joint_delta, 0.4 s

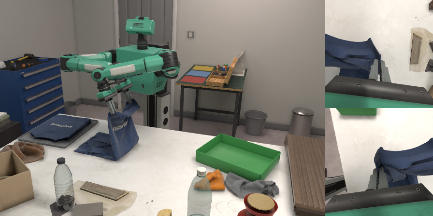R joints 95 6 -88 106 -84 65 -1, 414 188 1090, -9 44 -89, 98 18 -1, 4. L joints 113 31 -115 94 -80 97 -22, 604 224 1091, -6 36 -93, 98 17 1, 6. Torso joints 673. Base. Camera 1717 1290 1687, -78 -52 -35, -56 83 2

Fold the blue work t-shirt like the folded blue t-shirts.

R546434524435545555506497 L537558515517516515466502 B500500500
